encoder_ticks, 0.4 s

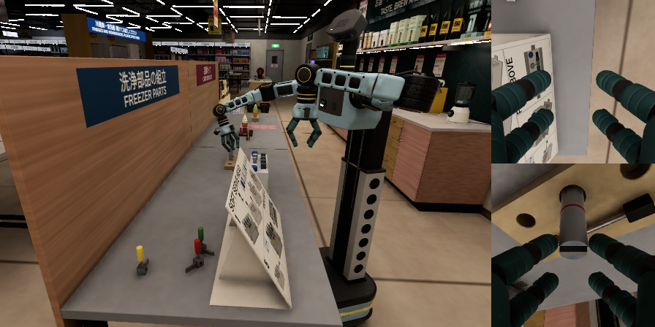R joints 75 52 -94 60 -70 87 -39, 483 -354 919, -29 30 -91, -73 -69 1, 24, tips 18 -19 131, 19 20 131, -19 21 131, -19 -21 131. L joints 113 75 -100 125 -78 96 -148, 379 281 1122, 0 0 -100, -95 31 0, 35, tips 19 26 131, 19 -25 131, -19 -25 131, -19 25 131. Torso joints 780. Base. Camera 806 1121 1375, -25 -91 -34, -97 26 2
2903,2636,975,2727,1247,3033,1609,24,18,-19,131,19,20,131,-19,21,131,-19,-21,131,3336,2907,908,3473,1157,3146,361,35,19,26,131,19,-25,131,-19,-25,131,-19,25,131,780,0,0,2048

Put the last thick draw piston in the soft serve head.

2903,2635,974,2726,1247,3033,1609,12,18,-15,131,19,15,131,-19,15,131,-19,-14,131,3336,2907,908,3473,1157,3146,361,34,19,25,131,19,-25,131,-19,-25,131,-19,25,131,780,0,0,2048
